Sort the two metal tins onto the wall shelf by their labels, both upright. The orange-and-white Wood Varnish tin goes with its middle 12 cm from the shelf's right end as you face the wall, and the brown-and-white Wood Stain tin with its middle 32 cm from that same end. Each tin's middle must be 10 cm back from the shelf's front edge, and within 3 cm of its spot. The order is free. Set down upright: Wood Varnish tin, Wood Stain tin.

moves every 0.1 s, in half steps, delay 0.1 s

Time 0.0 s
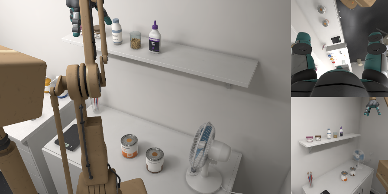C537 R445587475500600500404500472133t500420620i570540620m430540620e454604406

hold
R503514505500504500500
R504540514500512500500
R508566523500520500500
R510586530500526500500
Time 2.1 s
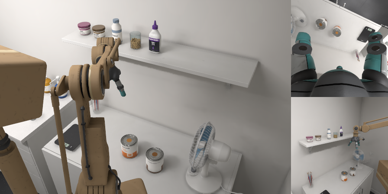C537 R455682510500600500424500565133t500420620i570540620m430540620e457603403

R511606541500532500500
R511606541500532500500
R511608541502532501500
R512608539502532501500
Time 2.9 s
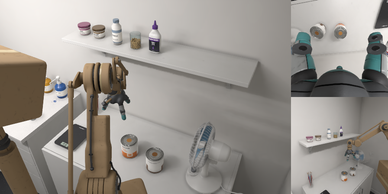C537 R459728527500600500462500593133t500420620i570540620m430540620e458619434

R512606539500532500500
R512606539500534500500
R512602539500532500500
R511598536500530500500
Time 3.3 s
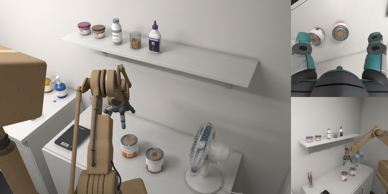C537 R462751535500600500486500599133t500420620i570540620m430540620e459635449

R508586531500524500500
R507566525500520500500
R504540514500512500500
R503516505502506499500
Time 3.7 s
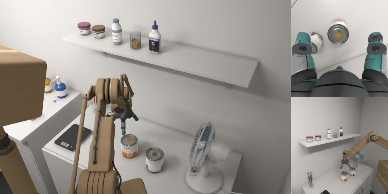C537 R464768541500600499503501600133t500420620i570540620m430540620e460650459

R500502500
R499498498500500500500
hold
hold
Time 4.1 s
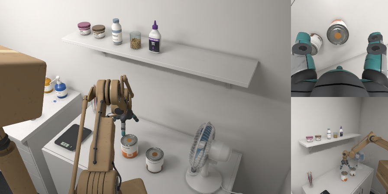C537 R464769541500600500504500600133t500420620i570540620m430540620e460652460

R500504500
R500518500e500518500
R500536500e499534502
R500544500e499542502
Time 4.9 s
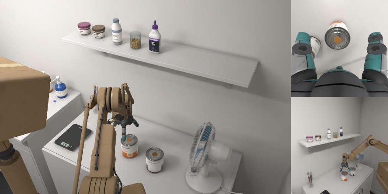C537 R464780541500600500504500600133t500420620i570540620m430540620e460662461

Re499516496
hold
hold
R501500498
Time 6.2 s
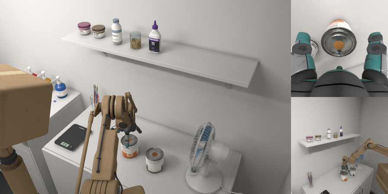C537 R468795542500600500504500600133t500420620i570540620m430540620e463675464

hold
hold
hold
hold
R498512499502498501500t500503500i498499500m502499500
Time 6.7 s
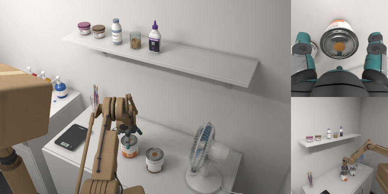C537 R468797542500600500504500600133t500420620i570540620m430540620e463677464

R496526499t500505500i496498500m504498500
R498534499t500505500i496498500m504498500
R500534500t500504500i497498500m503498500
R500528500t500504500i497498500m503498500
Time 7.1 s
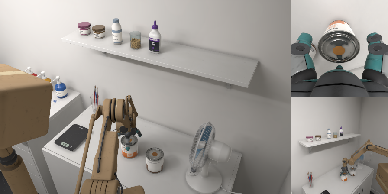C537 R468801542500600501503499600131t500424620i566538620m434538620e463681465

R500518500t500504500i497498500m503498500
R500510500t500504499i497498499m503498499
Rt500504499i497498499m503498499
R500502500t500504500i497498500m503498500
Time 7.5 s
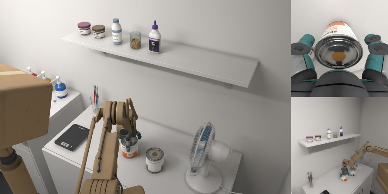C537 R468806542500600501503499600122t500429620i562536620m438536620e463684466

Rt500506500i496498500m504498500
Rt500506500i496498500m504498500
R501500498t500505500i496498500m504498500
Rt500501500i496498500m504498500
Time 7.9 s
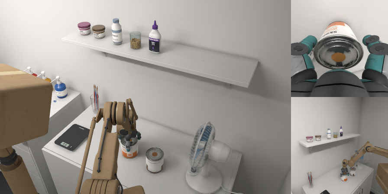C537 R468806542500600501503499600112t500435619i558534620m442534620e463685466

R500500500i496498500m504498500
Ri496498500m504498500
Ri496498500m504498500
Ri496498500m499500500
Rt500501500i499500500m501500500
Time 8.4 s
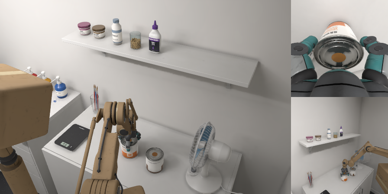C537 R468806542500600501503499600105t500435619i553531620m445531620e463685466

Rt500509500i490494500m511494500
Rt500518500i480488498m522487498
Rt500523498i473484494m529483494
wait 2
R500492500
R500482500m527484495e500484500
R501470498e500470500
R499454496e498456499
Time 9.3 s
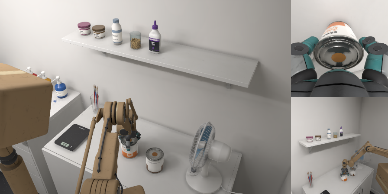C537 R468806542500600500503500600101t500438619i551530620m448530620e463684466

R499440496e499444498
R501432498e499438496
R500434500e499440496
R501442498e498446499
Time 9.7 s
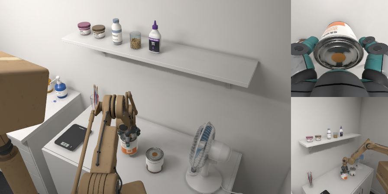C537 R468796542500600501503499600101t500438619i551530620m448530620e463674466

R501444498e499448498
R501450498e501452498
R501450498e500454500
R499456498e500458500
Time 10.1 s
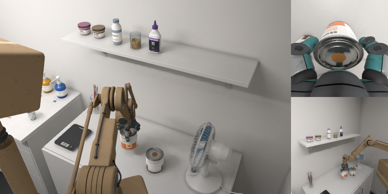C537 R468785542500600501503499600101t500438619i551530620m448530620e463664466

R499454498e498456499
R501450498e500452500
R501446498e500450500
R501450498e500454500
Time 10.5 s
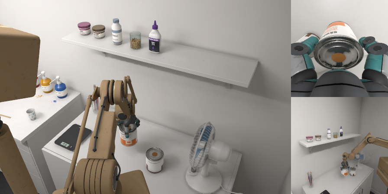C537 R468777542500600501503499600101t500438619i551530620m448530620e463656466

R499452498e499456498
R501458498e500460500
R501456498e500458500
R501450498e500452500
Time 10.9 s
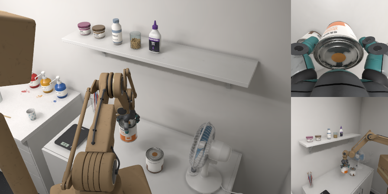C537 R468769542500600501503499600101t500438619i551530620m448530620e463647466

R499444498e499448498
R499448496e498450499
R501454496e500456500
R501462498e500464500
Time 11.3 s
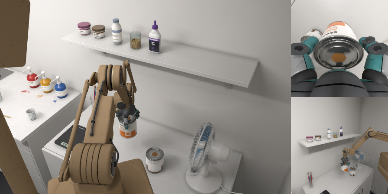C537 R468759542500600501503499600101t500438619i551530620m448530620e463638466

R501470498e502472501
Re500482500
hold
hold
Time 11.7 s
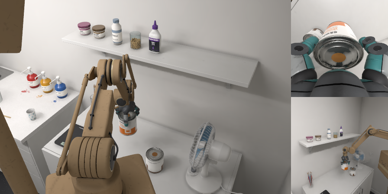C537 R468755542500600501503499600101t500438619i551530620m448530620e463633466

hold
hold
R508470488500504500500
R515446475498508499500
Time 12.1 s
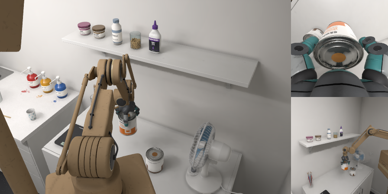C537 R468755542500600501503499600101t500438619i551530620m448530620e463633466

R524424461498512499500
R528412452500514500500
R533402449500514500500
R534400447500514500500
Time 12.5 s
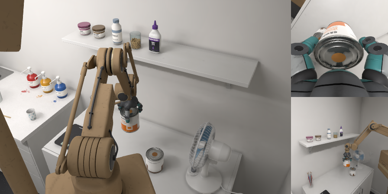C537 R473740534500600500512500599100t500438619i551530620m448530620e465619462

R533398449500516500500
R534400447500516500500
R531400449499514498500
R533400449499514498500
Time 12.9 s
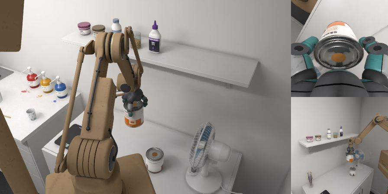C537 R480720524500600500523500597100t500438619i551530620m448530620e468600451

R534398454500516500500
R537398457500516500500
R538398461500516500500
R539396465500516500500
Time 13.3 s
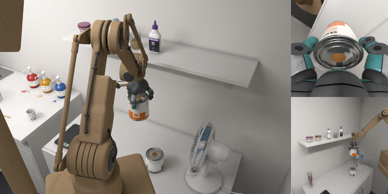C537 R488700515500600500534500594100t500438619i551530620m448530620e470584437

R541396472500514500500
R544396477500514500500
R546396484500516500500
R547394488501516498500
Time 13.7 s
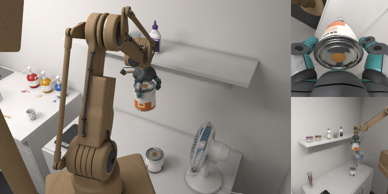C537 R497679510500600500544500590100t500438619i551530620m448530620e470574423

R547396495501514498500
R548396499500514500500
R549396502500516500500
R549396503500516500500
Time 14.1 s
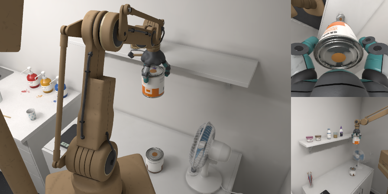C537 R507658509500600500554500584100t500438619i551530620m448530620e471570414

R551398502501514498500
R555400503501514498500
R565408504503514497500
R576418505505512497500
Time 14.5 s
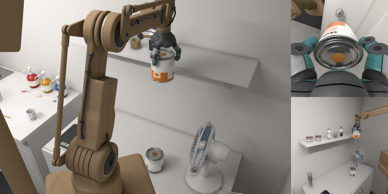C537 R518638510500600500563500578100t500438619i551530620m448530620e473569412

R588434504505510495500
R596450506506508493500
R604468509507504491500
R607482510509502492500
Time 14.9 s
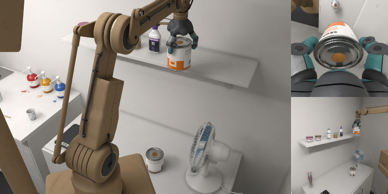C537 R537626512503600504568495574100t500438619i551530620m448530620e479572415

R610492508509500490500
R610496508509500490500
R608498508511500491500
R608498508511500491500
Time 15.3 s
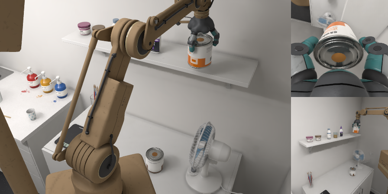C537 R560625515509599510567487573100t500438619i551530620m448530620e489579421

R602498508509500490500
R593498508509500490500
R575496507507500491500
R553496503506500493500
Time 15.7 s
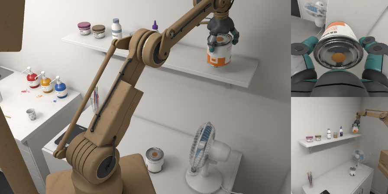C537 R581626517514598516567479572100t500438619i551530620m448530620e501589427

R527494501
R509494498
R499492498
hold
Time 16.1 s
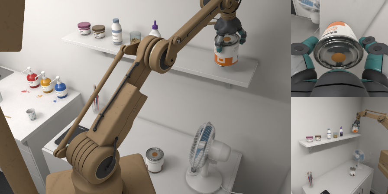C537 R587626517516597517566476571100t500438619i551530620m448530620e506596430

Ri473486494m526484494
Ri473486494m526484494
Ri473486494m526484494
Ri473486494m526484494
Ri473486494m526484494
Ri473486494m526484494
R497492495i473486494m526484494
R495490495i473486494m526484494
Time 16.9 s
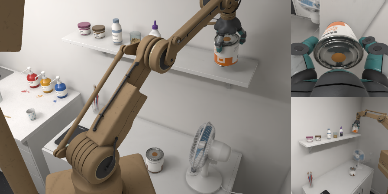C537 R587626517516597517566476571100t500438619i551530620m448530620e506596430

Ri473486494m526484494
Ri473486494m526483494
Ri473486494m526483494
Ri473486494m526483494
R499494498i473486494m526483494
R501498498i473486494m526483494
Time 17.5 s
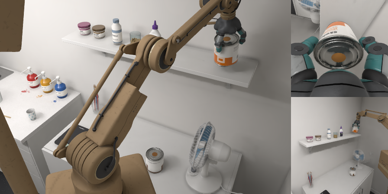C537 R587626517516597517566476571100t500438619i551530620m448530620e506595429

R501502498i473486494m526483494
R502504501i473486494m526483494
R502502501i473486494m526483494
R502502501i473486494m526483494
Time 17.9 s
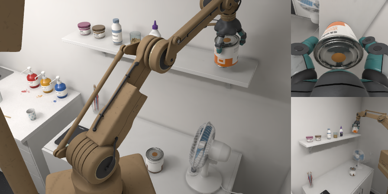C537 R587628518516597517566476571100t500438619i551530620m448530620e506596430

R502502501i473486494m526483494
R500502500i473486494m526483494
R500502500i473486494m526483494
R502504501i473486494m526483494
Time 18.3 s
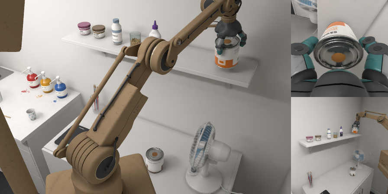C537 R588630519516597517566476571100t500438619i551530620m448530620e507597431

R502504501i473486494m526483494
R502502501i473486494m526483494
R502502501i473486494m526483494
R500502500i473486494m526483494
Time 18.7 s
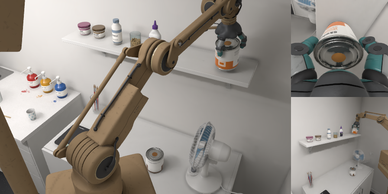C537 R589632519516597517566476571100t500438619i551530620m448530620e507599431

R501502498i473486494m526483494
R501502498i473486494m526483494
R501504498i473486494m526483494
R499504498i473486494m526483494
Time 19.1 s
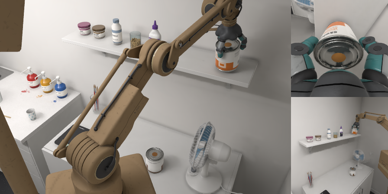C537 R590634520516597517566476571100t500438619i551530620m448530620e508600432

R497504497i473486494m526483494
R497502497i473486494m526483494
R497502497i473486494m526483494
R497508497i473486494m526483494
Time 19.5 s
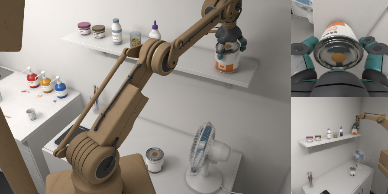C537 R590637520516597517566476571100t500438619i551530620m448530620e508599431

R499492498i473486494m526483494
Ri473486495m526483495
Ri473486494m526483494
Ri473486494m526483494
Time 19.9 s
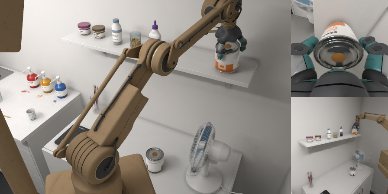C537 R590637520516597517566476571100t500438619i551530620m448530620e508599432

Ri473486494m526483494
Ri473486494m526483494
R498494499502500499500t500518500i478489497m521486497
R500494500t500513500i483492498m516489498
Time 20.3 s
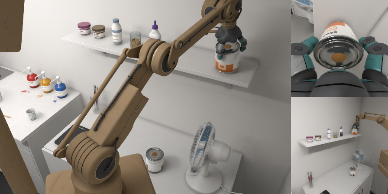C537 R590637520516597517566476571100t500438619i551530620m448530620e508599432

R503498503503500497500t500510501i487495500m512491500
R507502506t500508501i490496500m509493500
R509506511505500497500t500507501i492497500m507494500
R513510514505500495500t500506501i493498500m506495500
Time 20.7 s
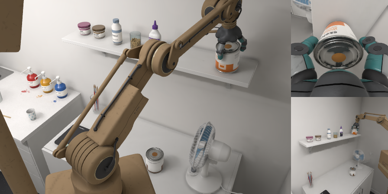C537 R591637521517597518566475571102t500437619i552530620m447531620e508601432

R513512514505500495500i494498500m506495500
R509512511505500495500t500506501i495499500m505495500
R508510509t500506501i495499500m505496500
R507508506504500495500i495499500m505496500
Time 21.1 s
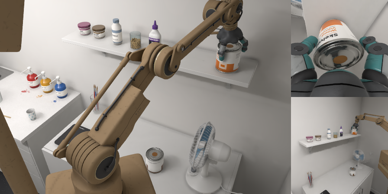C537 R593639524519596521565472570104t500436620i552530620m446531620e510604434

R505504505t500506500i495499500m505496500
R501502502i495499500m505496500
Ri495498500m505496500
Rt500506501i495498500m504496500
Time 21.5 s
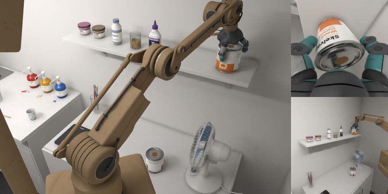C537 R594641524520596521565471570106t500435619i553531620m446531620e510605434

Ri495498500m505496500
R499504502t500503500i497499500m503497500
R499506502t500501500i499500500m501500500
Rt500499500i501500500m499500500
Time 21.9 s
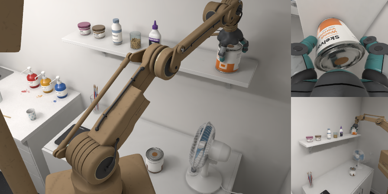C537 R594641524520596521565471570106t500435619i554531620m445532619e510605434

hold
Rt500499500i501501500
Rt500499500m499500500
R500494500t500496500i504502500m496502500
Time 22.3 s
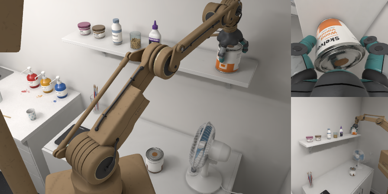C537 R594641525521595522565470570109t500433619i555531620m444532619e510604434

R499486498t500493500i507504500m492504500
R494478492t500490500i510506500m490506500
R491466489t500491501i511506500m490506500
R483458481i509505500m493504500
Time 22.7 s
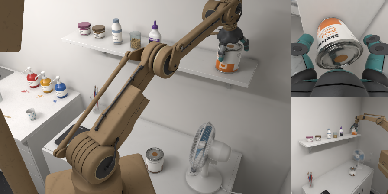C537 R594638524521595522565470570127t500424619i562536620m436537619e509603433

R469458468t500497500m496502500
R455468452t500499500
R441480437
R431490427
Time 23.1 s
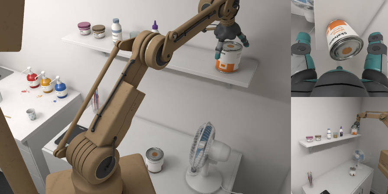C537 R587631517521595522565469570133t500420619i570540620m430540619e503591426

R429496422
R429498422
R430498424
R433496429
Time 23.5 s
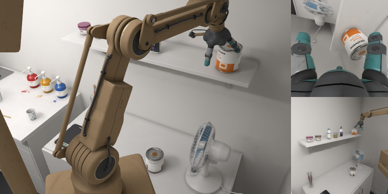C537 R572630500521595523565469570133t500420619i569540620m430540619e488573410

R438496434
R446498441
R455498452
R468498466
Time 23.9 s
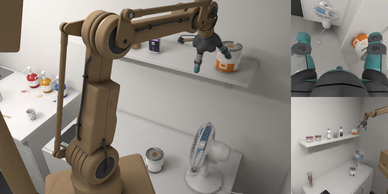C537 R560630487521595523565469570133t500420619i569540620m430540619e476565397

R484500483
hold
hold
hold
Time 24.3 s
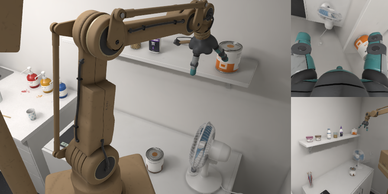C537 R557630484521595522565469570133t500420619i569540620m430540619e472563393

hold
hold
R500498500
R501498502
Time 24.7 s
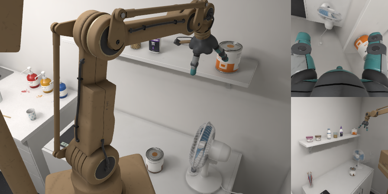C537 R557630484521595522565470570133t500420619i569540620m430540619e472564393

hold
hold
hold
R491522504499498504500
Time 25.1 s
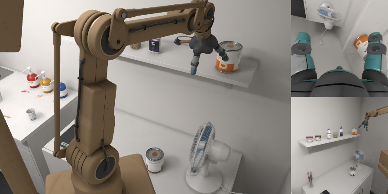C537 R557630484521595522565470570133t500420619i569540620m430540619e472564393

R478546510496498505500
R470568518495496505500
R462580523495496505500
R458590523495496505500
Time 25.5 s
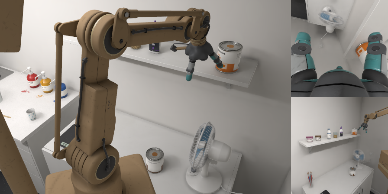C537 R552640487518596520564473572133t500420619i569540620m430540619e473564395

R456594523495494505500
R454594522495494505500
R456594523495494505500
R456594523495496505500
